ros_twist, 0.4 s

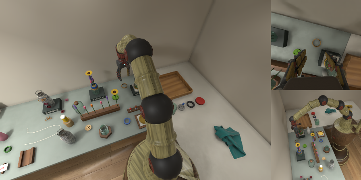R 711 -229 161, -1 1 -100, 0 -100 -1, 76. Camera 41 144 936, 50 -37 -79, -59 -81 0

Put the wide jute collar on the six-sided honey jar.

twist: {linear: {x: 0.052, y: -0.021, z: -0.188}, angular: {x: 0.00, y: 0.00, z: 0.00}}
gripper: {position: 0.076}
